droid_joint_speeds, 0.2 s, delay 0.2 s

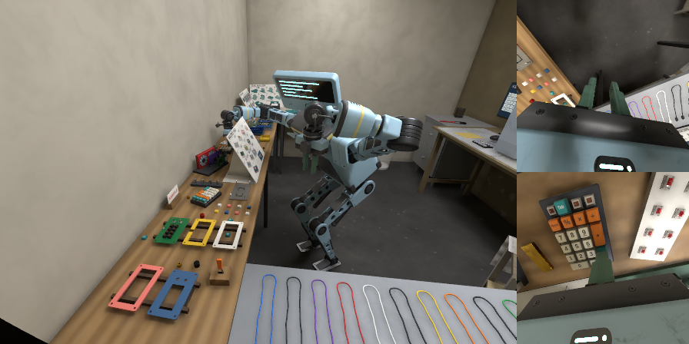R joints 141 75 -102 91 -86 93 47, 508 -511 48, -1 0 -100, -52 -85 1, 0. L joints 19 121 41 104 125 -100 53, 433 383 251, -1 0 -100, -34 94 0, 26. Torso joints 242. Base. Camera 899 1042 645, -33 -83 -46, -93 37 -1

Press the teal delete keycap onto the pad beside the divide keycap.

[0.00, -0.01, 0.00, -0.01, 0.00, 0.00, -0.01, 1.00, -0.01, 0.01, 0.00, -0.01, 0.00, 0.01, 0.00, 0.77, 0.000, 0.000, 0.000, 0.00]
